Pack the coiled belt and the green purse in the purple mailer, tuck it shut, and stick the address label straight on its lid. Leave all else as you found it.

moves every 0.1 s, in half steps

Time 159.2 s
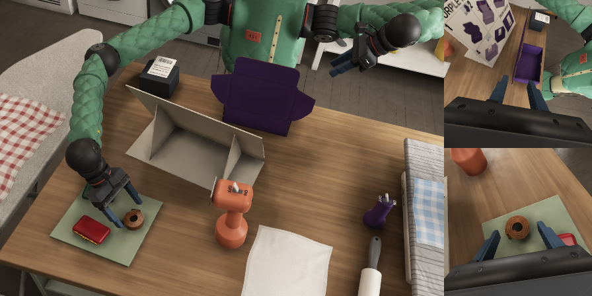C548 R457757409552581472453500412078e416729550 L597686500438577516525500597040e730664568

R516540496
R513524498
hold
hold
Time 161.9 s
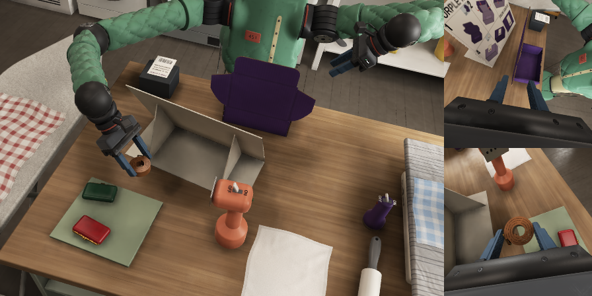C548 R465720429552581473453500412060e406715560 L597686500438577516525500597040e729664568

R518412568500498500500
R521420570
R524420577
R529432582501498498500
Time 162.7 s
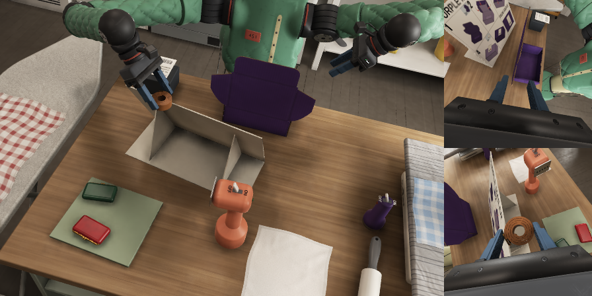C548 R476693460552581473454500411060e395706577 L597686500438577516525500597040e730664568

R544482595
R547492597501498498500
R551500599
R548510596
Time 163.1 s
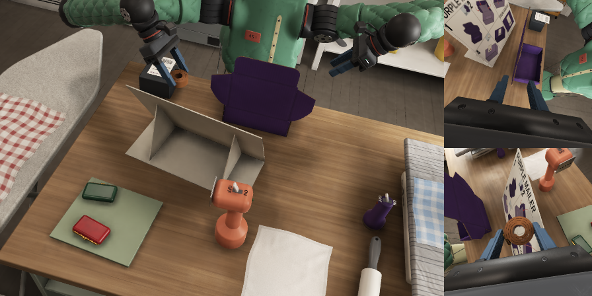C548 R487690484552581473455499411060e390706586 L597686500438577516525500597040e729664568

R550516597e483508529
R551516595e486500529
R551516595
R552518598
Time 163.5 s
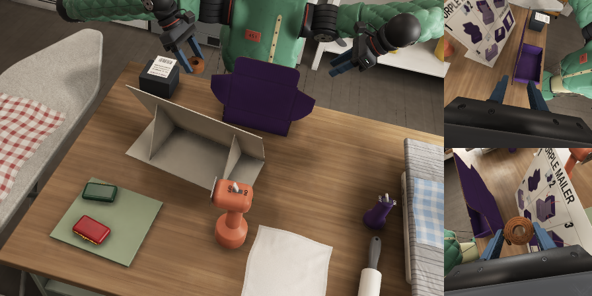C548 R498694504552581473455499411060e386706594 L597686500438577516525500597040e729664568

R551518595
R555522592
R560524588e498496508
R566528578501496498500e502496497
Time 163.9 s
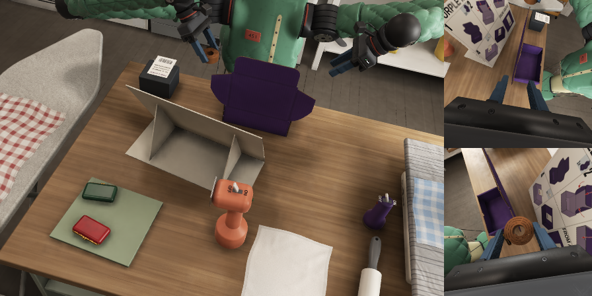C548 R510699524552581473455500411060e384706599 L597686500438577516525500597040e729664568

R573534573e510494483
R580540558
R585546545
R588552528
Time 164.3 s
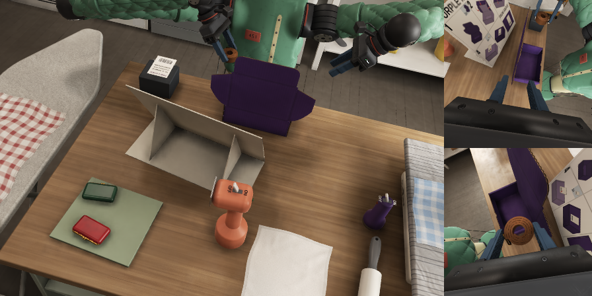C548 R527708536553581474456500410060e387704592 L597686500438577516525500597040e729664568

R589554510500498500500
R588554496e551498414
R586556483e556500412
R582554471e560506413
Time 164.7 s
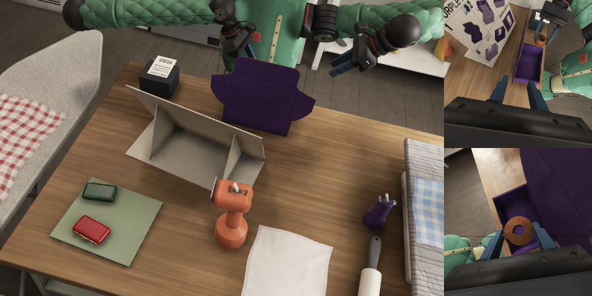C548 R546721536553581475457500410060e397703574 L597686499438577516525500597040e729664568

R579554465
R576554461500498500500
R573552459
R561544464
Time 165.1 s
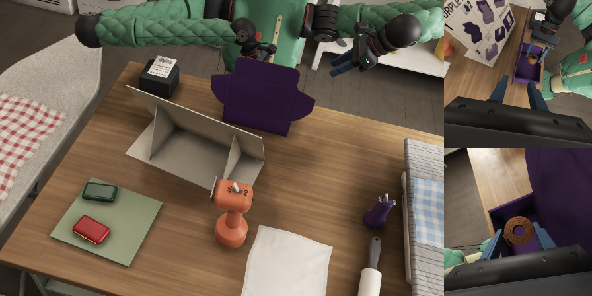C548 R563733527553581476458501409060e411706556 L597686499438577516525500597040e729664568

R542530476e538516459
R524516486e523508476
hold
hold
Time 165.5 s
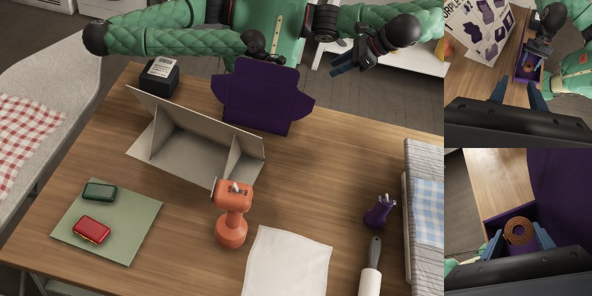C548 R570738523553581476458500409060e417707551 L597686500438577516525500597040e729664568

hold
hold
hold
R499498502
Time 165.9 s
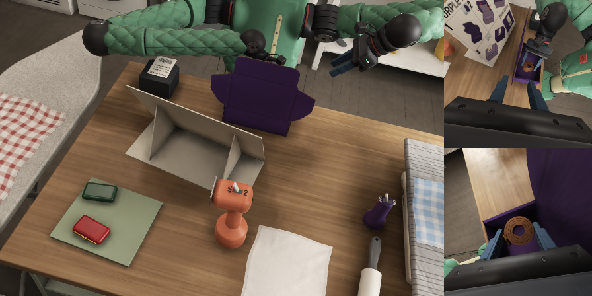C548 R570738523553581476458500409060e417707551 L597686499438577516525500597040e729664568

R499498502
R499498502
R497498501
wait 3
R499520502
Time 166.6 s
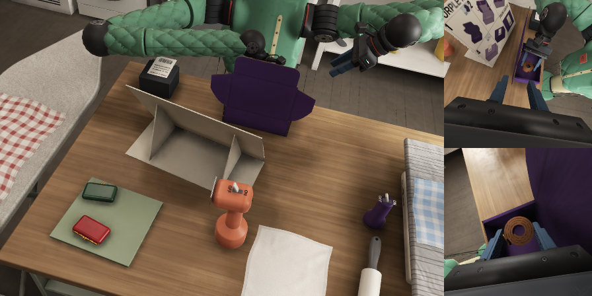C548 R570739523553581476458500409060e417708551 L597686500438577516525500597040e729664568

R500546500
R501566498
R501572498
R501568498e500542496
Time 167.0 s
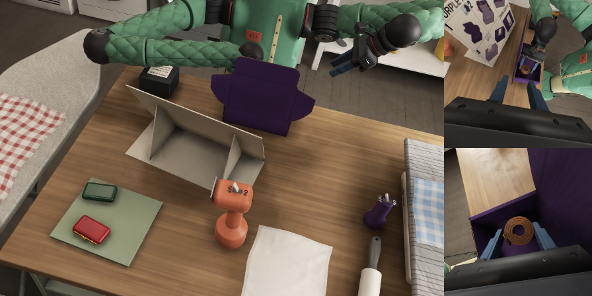C548 R570752522553581476458500409060e417716549 L597686499438577516525500597040e729664568

R503558499
R503542499
R503530502
R502516501
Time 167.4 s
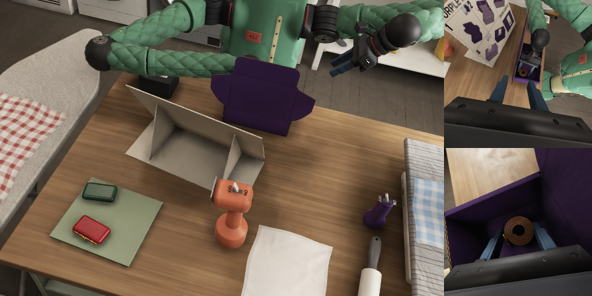C548 R571762521553581476458500409060e417722549 L597686500438577516525500597040e729664568

R499504502
hold
hold
R497500501500500500511
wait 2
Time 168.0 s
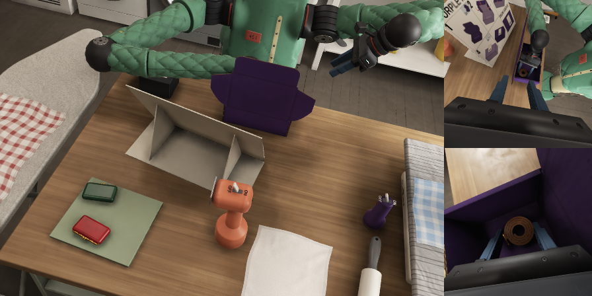C548 R571763521553581476458500409060e417723548 L597686500438577516525500597040e729664568

hold
hold
hold
R500496504
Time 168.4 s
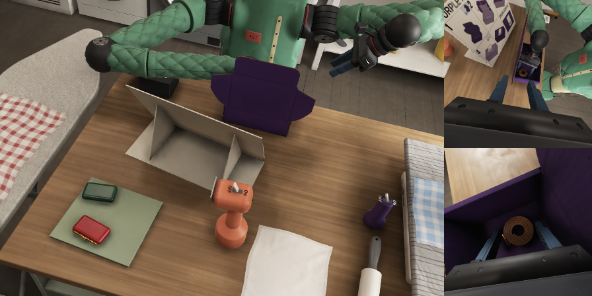C548 R571763521553581476458500409071e417723548 L597686500438577516525500597040e729664568

hold
R496484502
R494462503
R493434505e494464506
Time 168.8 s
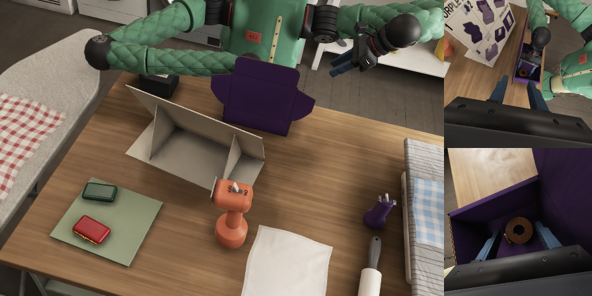C548 R570758522553581476458500409071e417721549 L597686499438577516525500597040e729664568

R491412507e495448509
R488400509500502500500
R479398513500506500500
R460402521502514501500
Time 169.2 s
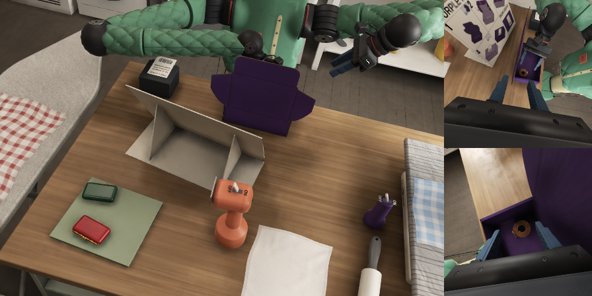C548 R567737524552581474455500411071e415708552 L597686500438577516525500597040e729664568

R440414532505522503500e465444549
R428426539507528504500
R420428541507532504500
R419434536507530504500
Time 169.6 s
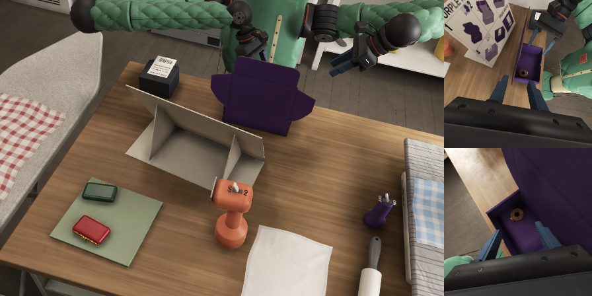C548 R553723531545583468439503421071e406696565 L597686500438577516525500597040e729664568

R413434526507528504500
R408438511507524504500e452484574
R404444495505522503500e454492575
R402452477503516502500
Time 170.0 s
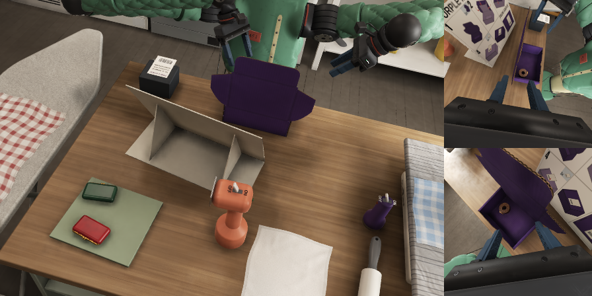C548 R534709533536586464425504434071e395692582 L597686500438577516525500597040e729664568

R404460462502512504500
R408468451
R412472441502504501500
R413474440500504500500e480522530
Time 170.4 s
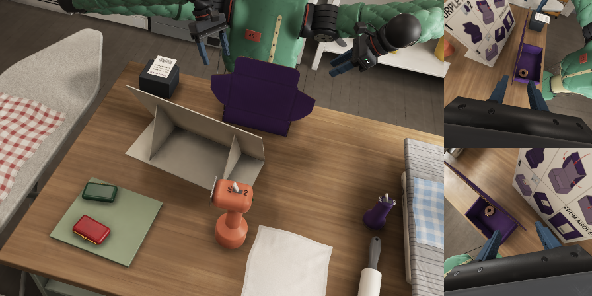C548 R511701520533587464421505439071e388697593 L597686499438577516525500597040e729664568

R414474441e485516526
R414474441499504502500e490514517
R413474440e494512510
R414474438
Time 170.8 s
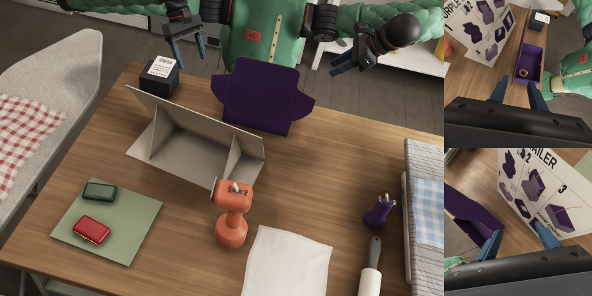C548 R494697509532587463420504440071e385699599 L597686500438577516525500597040e729664568

R415476439500504500500
R412474437
R412472437499504502500
R415476439501504503500
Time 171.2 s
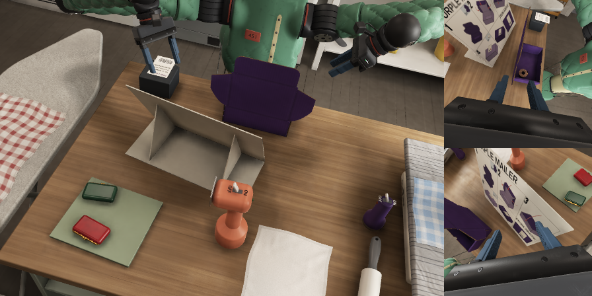C548 R475692495532587463419505442071e384701600 L597686500438577516525500597040e729664568

R415480436501506503500e507498483
R419490436501508503500e508496482
R421498433501510503500e511502474
R424512428501512503500e513502470
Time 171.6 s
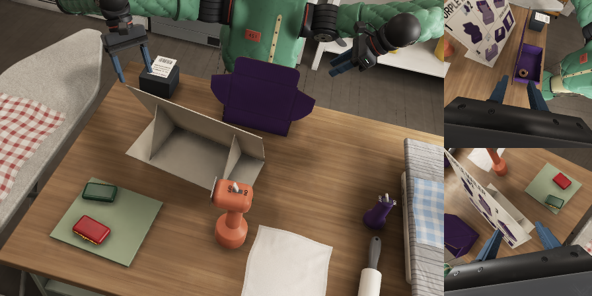C548 R454690478528588462415505447071e385701597 L597686500438577516525500597040e729664568

R430526426502516501500
R435540425502520504500
R446554426504522505500
R456564428504524505500
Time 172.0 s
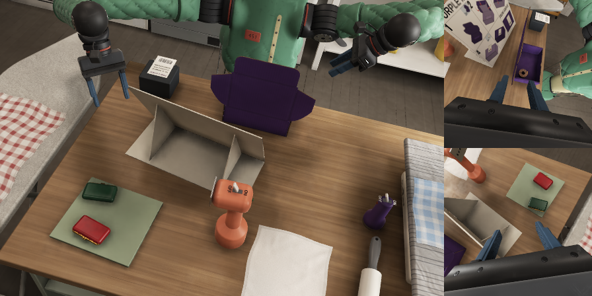C548 R440701461521590462408505460071e388703591 L596686500438577516525500597040e729664568

R465574433502526504500
R475584436504526505500
R482586443504526505500e520516458
R487590446504528505500e522516455
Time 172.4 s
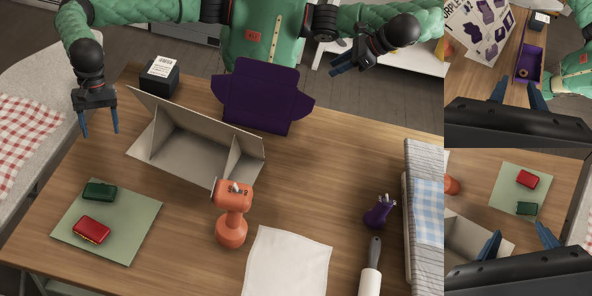C548 R434719447511592462402503479071e390706584 L596686500438577516525500597040e729664568

R491592448504528505500e524520456
R493592449504526505500
R492586451504526505500
R495572460502522504500
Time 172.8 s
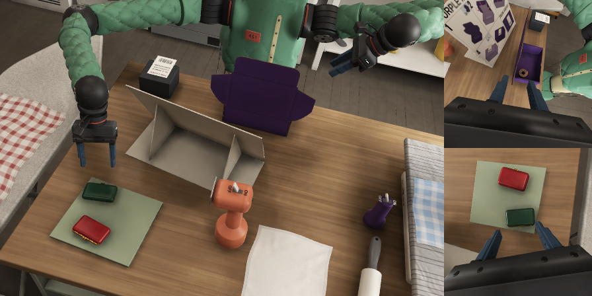C548 R432740436501594465400501499071e395710576 L597686500438577516525500597040e729664568

R497554470502516504500
R497526485502510501500
R500510496500504500500
hold
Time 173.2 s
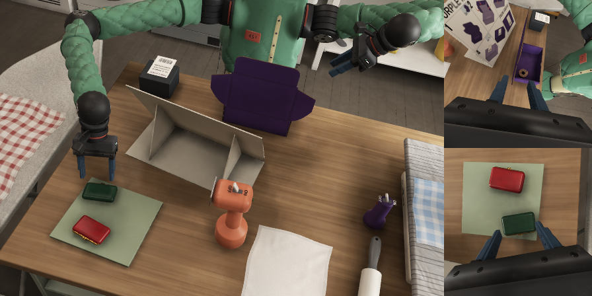C548 R431746433499594466400500505071e397713572 L597686500438577516525500597040e729664568

hold
hold
R501496503
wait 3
R503494502
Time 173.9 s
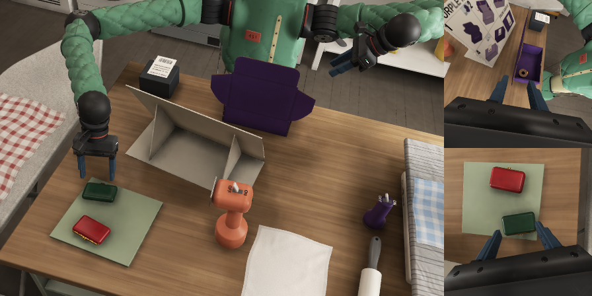C548 R431746433499594466400500505071e397713573 L597686500438577516525500597040e729664568

hold
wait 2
R501496503500500500539
hold
hold
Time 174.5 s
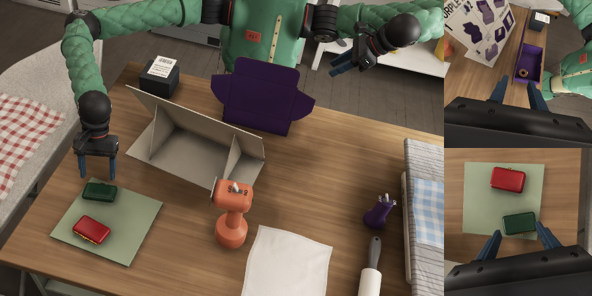C548 R431745433499594466400500505071e397713572 L597686500438577516525500597040e729664568

hold
hold
hold
R501510503500502500500
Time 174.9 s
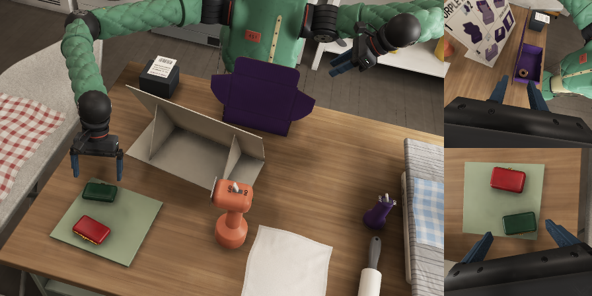C548 R431745433499594466400500505110e397713572 L597686500438577516525500597040e729664568

R500530500500506500500
R500548496500508500500
R501558494500508500500
R501556494
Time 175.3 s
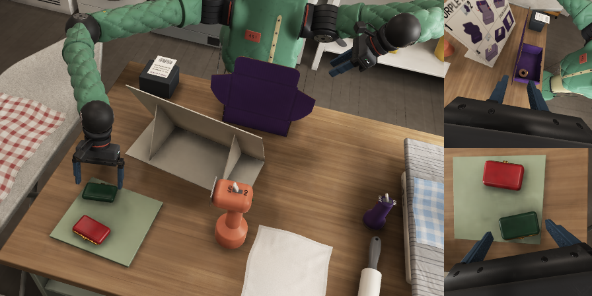C548 R431753432497594466400500509110e397717572 L597686500438577516525500597040e729664568

R500544496
R499526497
R500508500
hold
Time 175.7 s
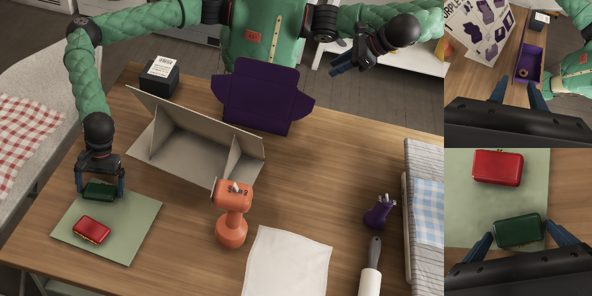C548 R431762431497594466401500510110e397719571 L597686500438577516525500597040e729664568

hold
hold
R501498503500502500460
R501498503500502500460
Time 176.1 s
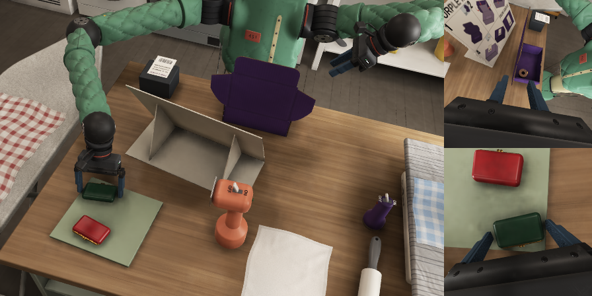C548 R431762431496594466401500511110e397719571 L597686500438577516525500597040e729664568

R501496503500500500460
R501496503500500500460
R502496501500500500490
R502496501500500500490
R499496502499500502490
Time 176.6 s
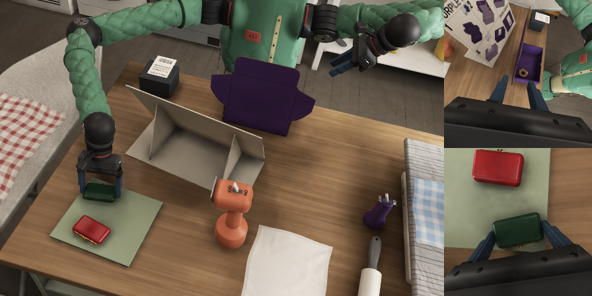C548 R432762431496594467401500511094e397719571 L597686500438577516525500597040e729664568

hold
R501496503498500499500
hold
R501482503500500500500e510492487
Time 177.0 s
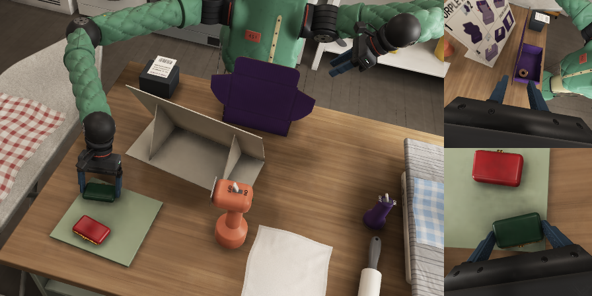C548 R431762431496594466401500511094e397720571 L597686500438577516525500597040e729664568

R499458502
R486432504500502500500
R464420509500504500500
R440416511500506500500
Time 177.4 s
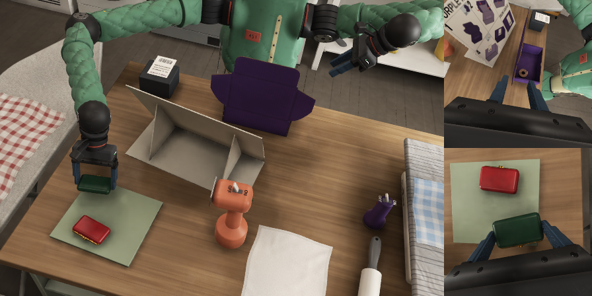C548 R429752431496594466401500512094e397714572 L597686500438577516525500597040e729664568

R425430514500508500500
R428446511500510500500
R444460509500508500500
R466476506
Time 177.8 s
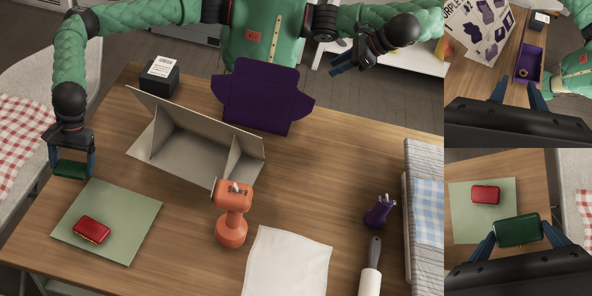C548 R413738433494594467402500518094e396710575 L597686500438577516525500597040e729664568

R488488505 L502498501
hold
hold
hold
B498500500
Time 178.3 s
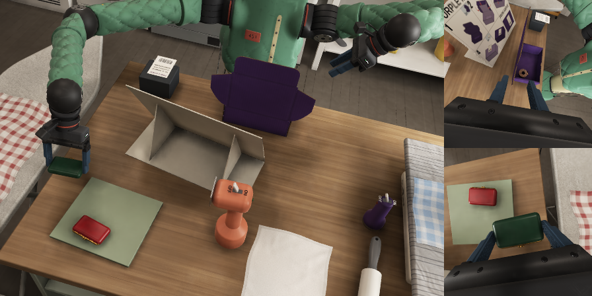C548 R411737434494594467402500519094e395710575 L597686499438577516525500597040e729664568

B489500500
B478500500
R501488510 B467500501
B456500501
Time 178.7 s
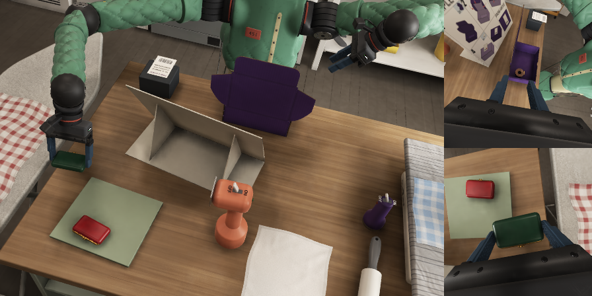C548 R413738442494594467402500519094e396710585 L598686508438577516525500597040e731664578

B448500500
B441500500
B437500501
B434500501
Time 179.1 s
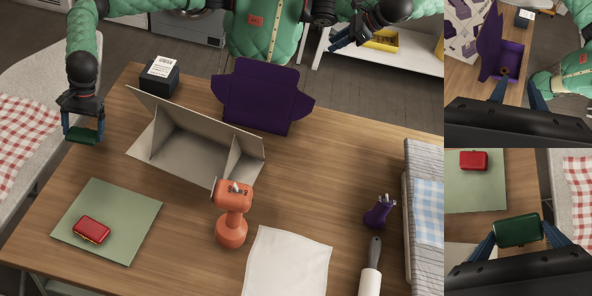C548 R417737467494594467402500518094e400710608 L602686533438577516525500597040e735664602

B435500501
B437500501
B442500500
B449500500
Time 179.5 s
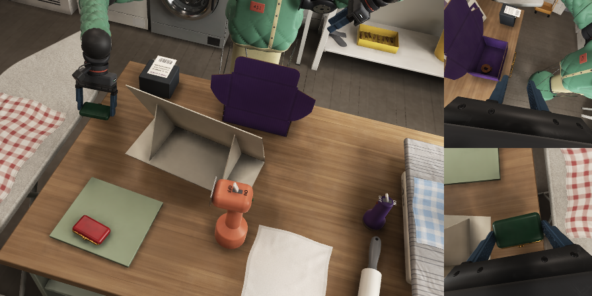C548 R421737490494594466402500518094e404710634 L606686557438577516524500597040e738664628

B457500501
B468500501
B480500500
hold
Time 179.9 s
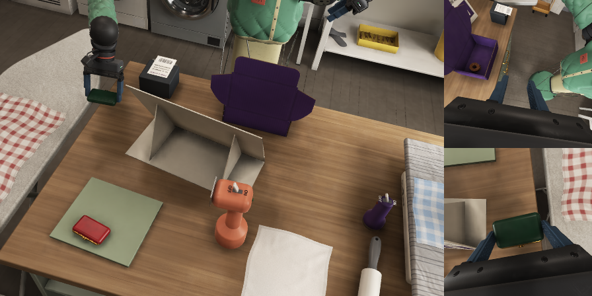C548 R423737507494594466402500518094e407710647 L608686574438577516524500597040e740664642

hold
hold
hold
hold
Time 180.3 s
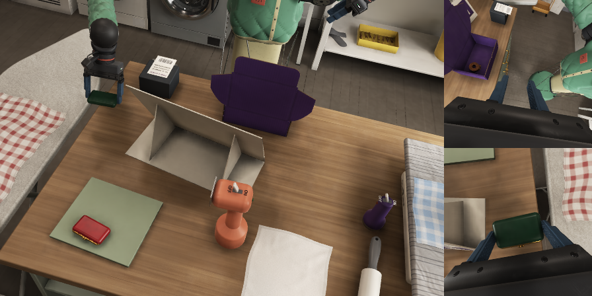C548 R423738506494594467402500518094e407710648 L608687573438577516524500597040e741664643

hold
hold
hold
R520496514 L492500479
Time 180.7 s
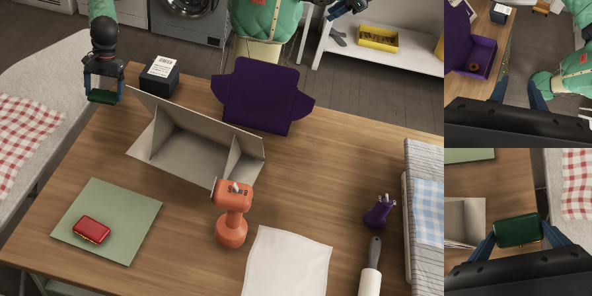C548 R423737507494594466402500518094e407710649 L608686574438577516524500597040e741664643

R540492530500502500500 L480500458
R562490545500504500500 L469500438e447478444
R578492553500506500500 L463500420e434476434
R586492555500506500500 L459502409e425480426
